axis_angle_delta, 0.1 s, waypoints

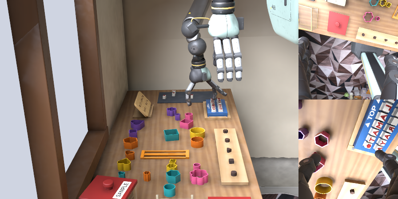R 352 -285 89, -8 0 -100, -97 -23 8, 97, tips 0 -59 145, 23 103 129, 0 56 147, -23 99 132. L 418 357 408, 0 0 -100, 0 -100 0, 126, tips 0 76 145, 23 -74 147, 0 -74 147, -23 -74 147. Base. Camera 688 1465 726, -6 -94 -33, -100 8 -5

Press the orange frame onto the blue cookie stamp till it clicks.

right position: 6.0 9.9 0.0; rotation: 0.01 -0.08 1.00 20.8; gripper: 7.2; thumb: 0.0 1.1 0.0; index: 0.0 -0.1 0.1; middle: 0.0 -1.6 -0.7; ring: 0.0 0.3 -0.3
left position: -0.1 0.0 0.0; rotation: -0.42 -0.91 -0.05 0.1
base: 0.0 0.0 0.0
